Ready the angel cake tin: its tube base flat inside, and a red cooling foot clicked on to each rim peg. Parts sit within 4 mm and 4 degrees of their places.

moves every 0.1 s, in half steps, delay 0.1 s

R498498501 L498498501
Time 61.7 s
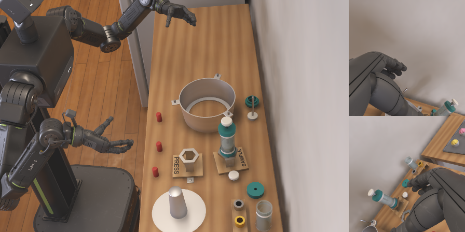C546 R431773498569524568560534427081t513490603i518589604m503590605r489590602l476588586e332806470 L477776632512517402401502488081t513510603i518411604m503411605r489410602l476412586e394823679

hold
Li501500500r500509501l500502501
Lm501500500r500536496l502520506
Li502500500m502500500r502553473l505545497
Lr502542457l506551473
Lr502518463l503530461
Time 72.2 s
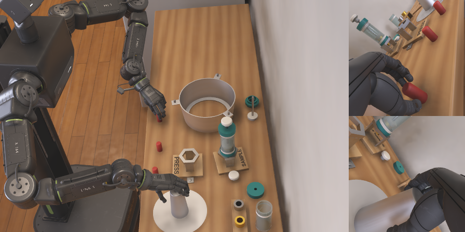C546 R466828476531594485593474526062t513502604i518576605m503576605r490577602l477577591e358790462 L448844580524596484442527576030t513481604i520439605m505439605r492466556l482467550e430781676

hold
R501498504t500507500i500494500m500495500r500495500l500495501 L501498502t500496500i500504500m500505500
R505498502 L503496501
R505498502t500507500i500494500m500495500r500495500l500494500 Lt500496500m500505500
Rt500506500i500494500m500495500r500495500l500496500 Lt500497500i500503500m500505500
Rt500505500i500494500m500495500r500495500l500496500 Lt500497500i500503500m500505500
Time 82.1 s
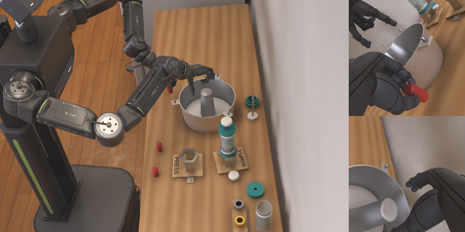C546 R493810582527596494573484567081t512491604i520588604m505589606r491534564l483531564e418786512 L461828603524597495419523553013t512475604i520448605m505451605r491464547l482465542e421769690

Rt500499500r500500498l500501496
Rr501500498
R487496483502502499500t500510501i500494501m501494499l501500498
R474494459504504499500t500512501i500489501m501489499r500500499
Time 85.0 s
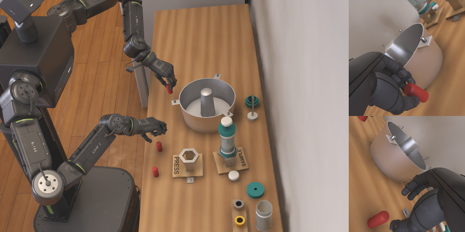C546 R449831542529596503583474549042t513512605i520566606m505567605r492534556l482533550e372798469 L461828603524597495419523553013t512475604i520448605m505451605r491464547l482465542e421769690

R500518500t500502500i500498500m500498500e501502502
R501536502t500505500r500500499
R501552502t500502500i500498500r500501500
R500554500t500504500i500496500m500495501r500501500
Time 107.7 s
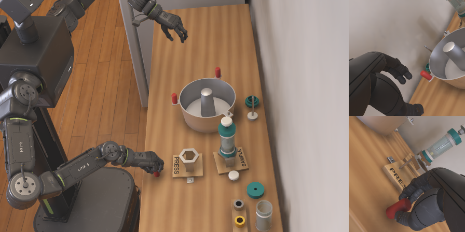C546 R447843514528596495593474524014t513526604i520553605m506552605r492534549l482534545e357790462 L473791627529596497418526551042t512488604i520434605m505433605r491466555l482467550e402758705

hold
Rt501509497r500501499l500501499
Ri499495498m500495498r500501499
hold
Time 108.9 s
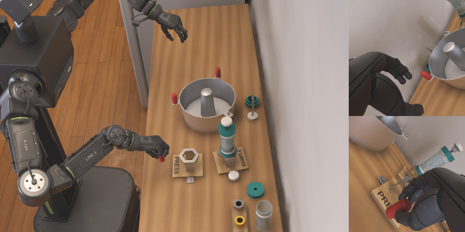C546 R455830522528596495593475527014t513526604i520553605m505552605r492535547l482535543e366790463 L473791627529596497418526551042t512488604i520434605m505433605r491466555l482467550e402758705

R592448579501492502500
R596450573500492500500t501511497i499495499m500495498r499501499
R601452569500492500500
R604456565500494500500i499494498e604484572
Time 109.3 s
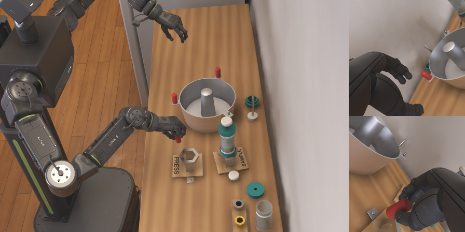C546 R473821536527596496592476532014t513526604i520553605m505552605r491536547l482535543e389793475 L473791627529596497418526551042t512488604i520434605m505433605r491466555l482467550e402758705

R608458564500494500500
R609458561498492501500
R610460559498492501500
R609464555499492498500
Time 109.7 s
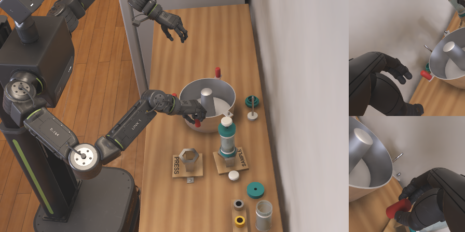C546 R491814547525597497591478536014t513526604i520553605m505552605r491536547l482535543e405788488 L473791627529596497418526551042t512488604i520434605m505433605r491466555l482467550e402758705

R605468552499492498500
R597476547499492498500
R587484542
R568502532
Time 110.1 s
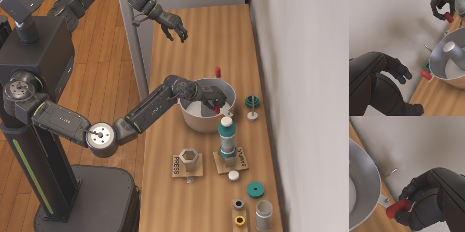C546 R506810555525597497589479540014t513526604i520553605m505552605r491536547l482535543e414784500 L473791627529596497418526551042t512488604i520434605m505433605r491466555l482467550e402758705

R549516522
R528518511
R511512502
hold
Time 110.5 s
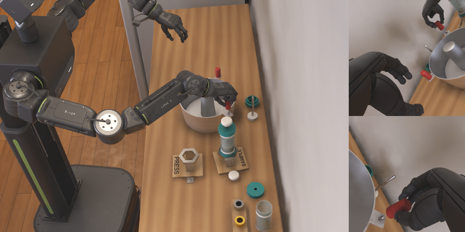C546 R515812559525597497589478541014t513526604i520553605m505552605r491536547l482535543e419782511 L473791627529596497418526551042t512488604i520434605m505433605r491466555l482467550e402758705

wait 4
R497498497
hold
hold
R498506494500500506500
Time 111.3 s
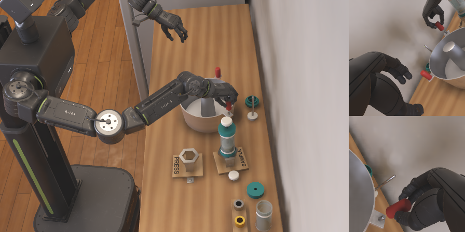C546 R515813559526597497589478540014t513526604i520553605m505552605r491536547l482535543e419783512 L473791627529596497418526551042t512488604i520434605m505433605r491466555l482467550e402758705

R497512493502500510500
R498516494502498510500
R497514497
R497512499
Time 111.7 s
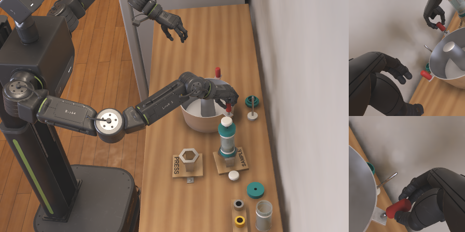C546 R515814558522598498589481541014t513526604i520553605m505552605r491536547l482535543e419782513 L473791627529596497418526551042t512488604i520434605m505433605r491466555l482467550e402758705

R497512497
R497512497
R497510499
R497506499
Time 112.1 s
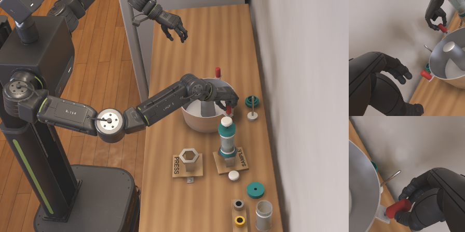C546 R515817558520598498589482541014t513526604i520553605m505552605r491536547l482535543e419783514 L473791627529596497418526551042t512488604i520434605m505433605r491466555l482467550e402758705

hold
hold
hold
Rt502514495i498493498m500494498
R497504497t503521492i498490497m500491496
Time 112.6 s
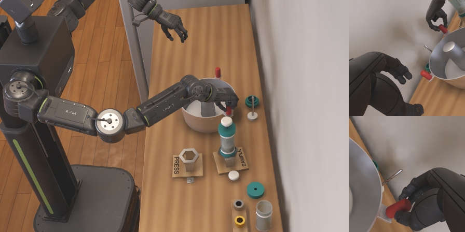C546 R515818558520598498589482541014t513526604i520553605m505552605r491536547l482535543e419784514 L473791627529596497418526551042t512488604i520434605m505433605r491466555l482467550e402758705

R497508497t503522491i498489496m500490496
R497512497
R497512499
R496512500
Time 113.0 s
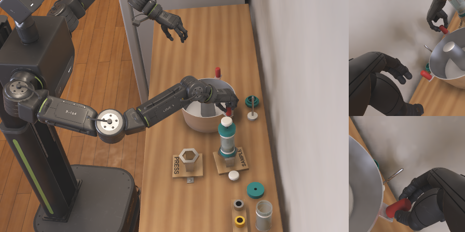C546 R515819558520598498589482541013t513527604i519553605m506551605r491536547l482535543e419784514 L473791627529596497418526551042t512488604i520434605m505433605r491466555l482467550e402758705

R496512500
R497516499
R499520498 L499500498
R497524497
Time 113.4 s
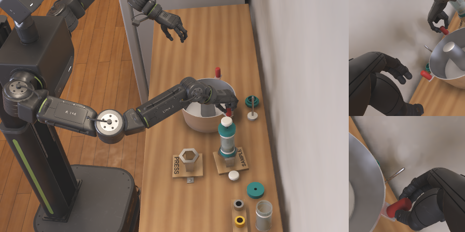C546 R515820558521598498589481541012t513527603i519553605m506551605r491536547l482535543e419785514 L472791627529596497418526551042t512488604i520434605m505433605r491466555l482467550e402758705

R497528497
R499500498
hold
hold
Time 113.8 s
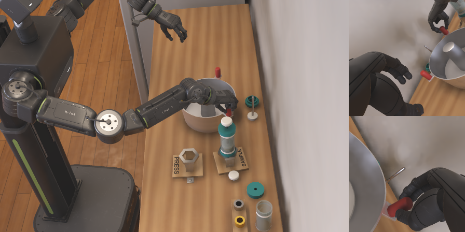C546 R515820558521598498589482541012t513528603i519554605m506552605r491536547l482535543e419785514 L472791627529596497418526551042t512488604i520434605m505433605r491466555l482467550e402758705

hold
hold
hold
R497496499
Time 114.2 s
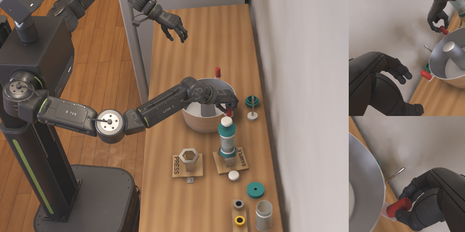C546 R515820558521598498589482541012t513528603i519554605m506552605r491536547l482535543e419785514 L473791627529596497418526551042t512488604i520434605m505433605r491466555l482467550e402758705

R497492499
hold
Rt501521492i499489497
hold
R495494498
R495494498
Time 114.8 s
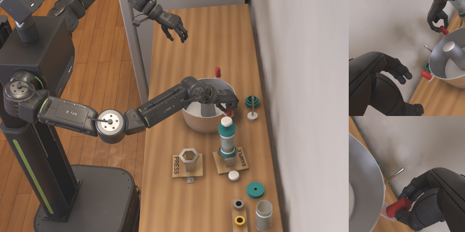C546 R515820558520598498589482541013t513527604i520553605m506552605r491536547l482535543e419785514 L473791627529596497418526551042t512488604i520434605m505433605r491466555l482467550e402758705

hold
Rt501511497i499494499m499495498
R497500499t500500499i500499500m500499500
Rt500499500i500501500m500501500
R496500500t500499500i500502500m500502500
Rt500499500i500502500m500502500
Rt500498500i500503500m500503500
Rt500494500i500505499m500508499r500499503l500499502
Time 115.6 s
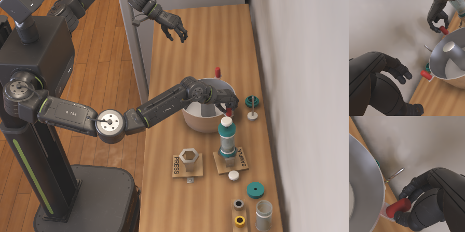C546 R515820558521598498589482541018t513525604i520556606m505554606r491536547l482535543e419785514 L473791627529596497418526551042t512488604i520434605m505433605r491466555l482467550e402758705

Rm500506499
Rt499496500m500504500r500498506l501498504
R497484497t499495500i500503500m500503500r500500503l500500503
R497456499t499494500i499505500m500505500r500500503l500500503
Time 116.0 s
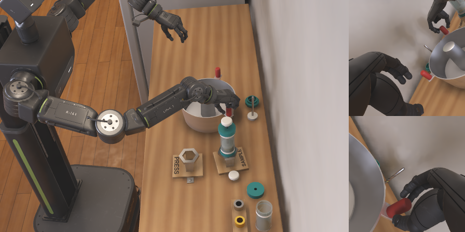C546 R515820558520598498589482541029t513519604i520561605m506561605r491534552l482533546e419785514 L473791627529596497418526551042t512488604i520434605m505433605r491466555l482467550e402758705

R486428497
R463412493r500500502
R436416488l501500501
R411428485
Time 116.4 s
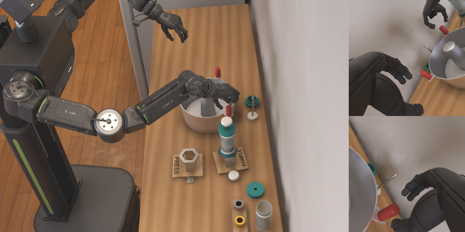C546 R513811558521598498589482541039t512514604i520565605m506565605r491535554l481534548e419782511 L473791627529596497418526551042t512488604i520434605m505433605r491466555l482467550e402758705

R399444483r500499501e468492420
R399456483l500499501
R409464485
R423470489
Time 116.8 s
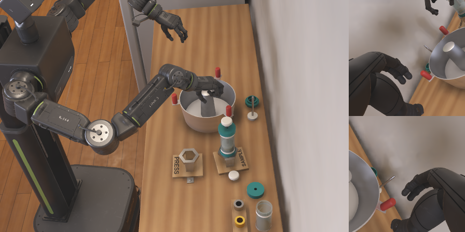C546 R499800555521598498589481541039t512513604i519565605m506566605r491534555l482533549e414780498 L473791627529596497418526551042t512488604i520434605m505433605r491466555l482467550e402758705

R441478492
R466486494
hold
hold
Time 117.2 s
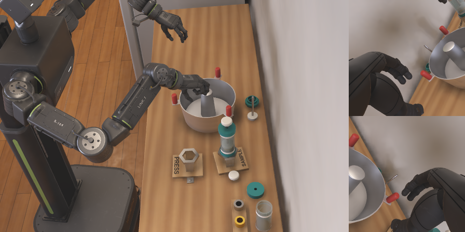C546 R488796554521598498589482541040t512513604i519565605m506566605r491534555l482533550e410780492 L473791627529596497418526551042t512488604i520434605m505433605r491466555l482467550e402758705

hold
hold
hold
hold
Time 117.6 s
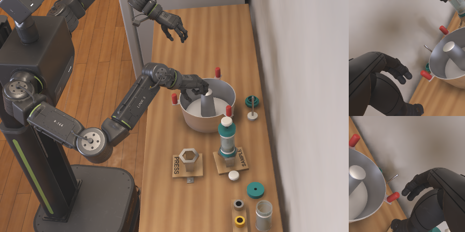C546 R488796554521598498589482541039t512513604i519565605m506566605r491534555l482533550e410780491 L473791627529596497418526551042t512488604i520434605m505433605r491466555l482467550e402758705

hold
hold
hold
hold
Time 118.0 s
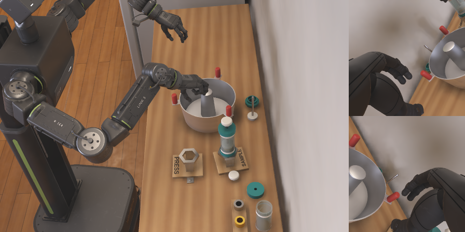C546 R488796554520598498589482541039t512513604i519565605m506566605r491534555l482533550e410780491 L473791627529596497418526551042t512488604i520434605m505433605r491466555l482467550e402758705

done
